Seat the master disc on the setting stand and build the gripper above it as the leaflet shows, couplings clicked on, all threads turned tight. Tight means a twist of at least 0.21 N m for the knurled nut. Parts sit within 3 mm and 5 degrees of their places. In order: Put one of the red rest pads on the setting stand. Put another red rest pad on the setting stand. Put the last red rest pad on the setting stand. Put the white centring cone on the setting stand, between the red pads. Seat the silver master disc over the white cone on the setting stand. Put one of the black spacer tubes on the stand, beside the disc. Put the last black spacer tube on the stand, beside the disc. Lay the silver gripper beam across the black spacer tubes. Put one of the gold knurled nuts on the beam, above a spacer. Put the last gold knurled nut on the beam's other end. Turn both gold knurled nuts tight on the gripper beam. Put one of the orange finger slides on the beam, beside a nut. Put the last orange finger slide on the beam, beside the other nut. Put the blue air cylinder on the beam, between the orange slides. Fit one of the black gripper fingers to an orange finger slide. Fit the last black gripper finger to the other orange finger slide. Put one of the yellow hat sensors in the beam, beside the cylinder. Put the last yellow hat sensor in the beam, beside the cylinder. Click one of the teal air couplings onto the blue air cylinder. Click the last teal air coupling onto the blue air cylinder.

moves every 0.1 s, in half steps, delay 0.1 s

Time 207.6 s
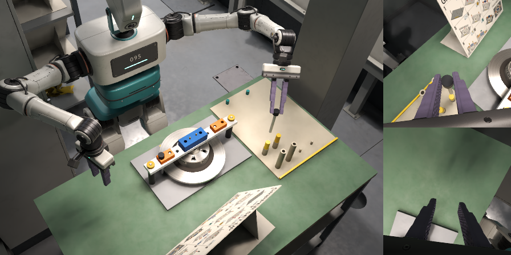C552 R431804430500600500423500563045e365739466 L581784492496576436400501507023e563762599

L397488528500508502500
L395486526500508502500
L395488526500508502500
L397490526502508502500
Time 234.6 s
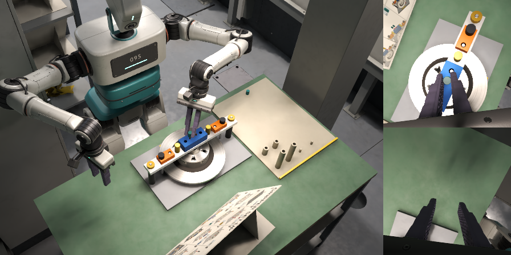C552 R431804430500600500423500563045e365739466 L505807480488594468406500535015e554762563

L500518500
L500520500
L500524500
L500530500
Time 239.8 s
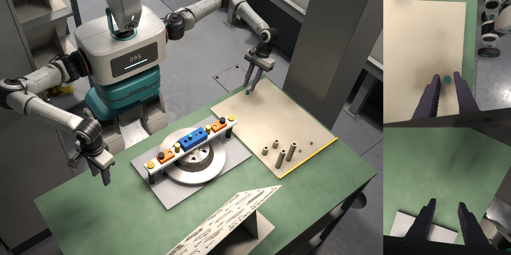C552 R431804430500600500423500563045e365739466 L573844577477594474424499565028e543773654

L500532500
L500518500
hold
hold
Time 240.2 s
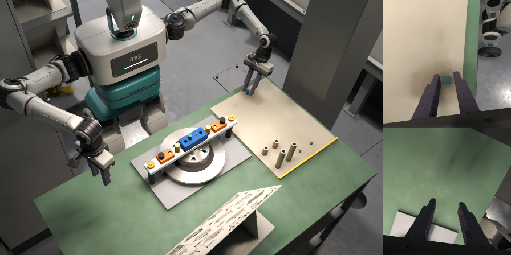C552 R431804430500600500423500563045e365739466 L573850577478594474424500565028e544773653

L500500500500500500472
hold
hold
hold
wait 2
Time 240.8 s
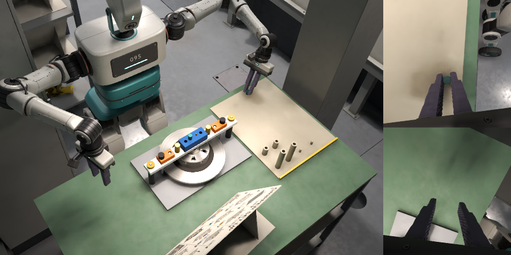C552 R431804430500600500423500563045e365739466 L573850577478594474424500565015e544773653

L500496500
L500484500
L498466498
L494442490
L489424482
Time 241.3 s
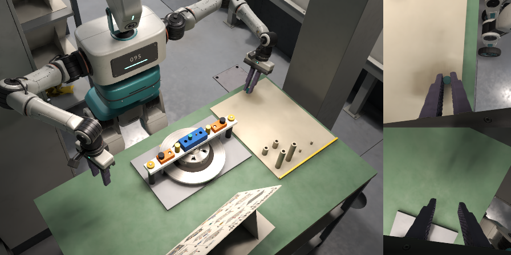C552 R431804430500600500423500563045e365739466 L573846576478594474424500565015e543773653

L479418467
L466420449
L457432436
L451446426
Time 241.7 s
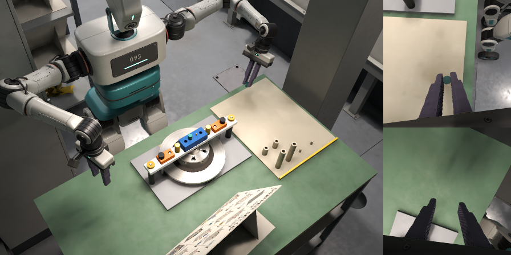C552 R431804430500600500423500563045e365739466 L568829569478594474424500565015e545773651

L447460418
L442470416
L442474414
L444476412
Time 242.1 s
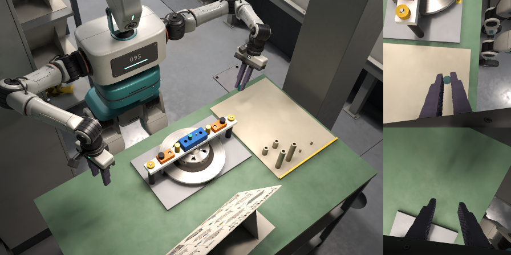C552 R431804430500600500423500563045e365739466 L557819552478594475424499565015e553773640

Re500500500 L442478412e535492424
L442478414
L442478414
L442480414
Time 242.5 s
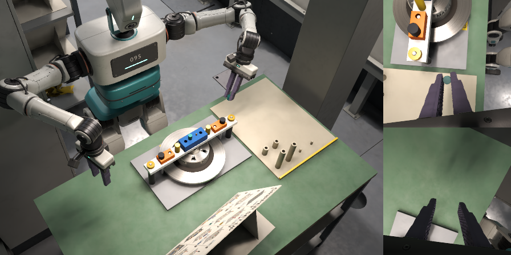C552 R431804430500600500423500563045e365739466 L544814533478594475424500565015e561772622

L444478412
L444476412
L442478414
L442478414e492478404
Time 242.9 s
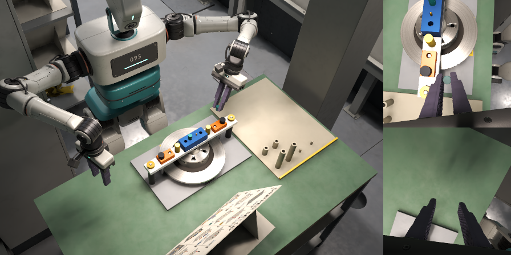C552 R431804430500600500423500563045e365739466 L531809514478594475424499565015e564770600

L442478414e484472405
L444480414
L447486418
L453494428
